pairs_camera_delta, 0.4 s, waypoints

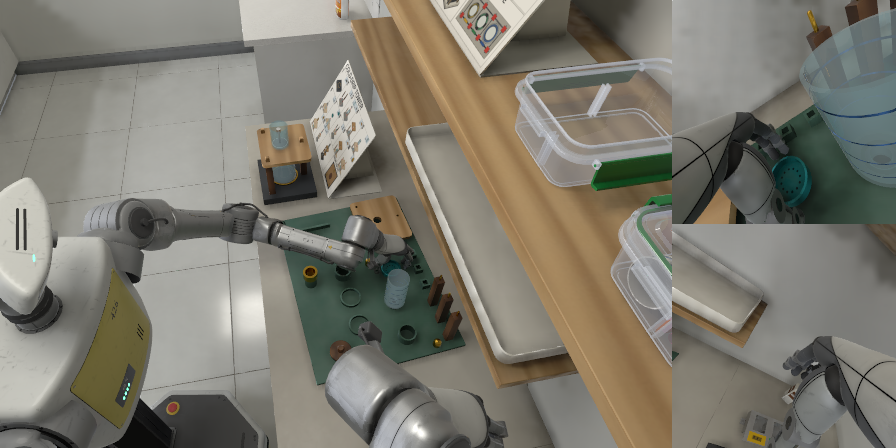R 143 283 633, -1 62 78, 100 0 1, 104, tips 9 -10 133, 25 112 135, 7 113 135, -11 113 131. L 167 130 1387, -1 62 78, -94 27 -22, 71, tips 12 -7 134, 25 -94 135, 7 -96 135, -11 -43 71. Base. Camera 1200, 0 -62 -78

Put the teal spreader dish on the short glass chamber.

R: position x=+0 y=+0 z=+0 | L: position x=+0 y=+4 z=+4 rotation rx=+0.0 ry=+0.1 rz=-0.1 grip=-10 thumb thumb_x=+1 thumb_y=-6 thumb_z=+0 index index_x=+0 index_y=+5 index_z=+0 middle middle_x=+0 middle_y=+5 middle_z=+0 ring ring_x=+0 ring_y=+0 ring_z=+0 | base forward=+0 left=+0 turn_left=+0.0
